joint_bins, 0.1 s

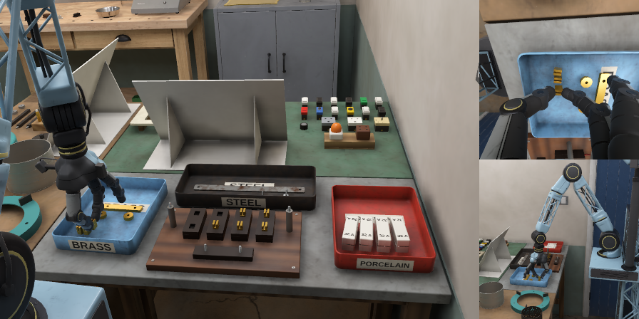R joints 3 27 19 132 -21 24 36, 519 114 33, 0 0 -100, 100 -4 0, 10, tips 0 -19 176, 30 96 176, 0 14 177, -30 94 176. Torso joints 469. Camera -278 -450 686, 84 20 -50, 20 -98 -6

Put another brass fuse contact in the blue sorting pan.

127 129 127 128 127 126 129 0 128 128 128 128 128 128 128 128 128 128 128 128 128
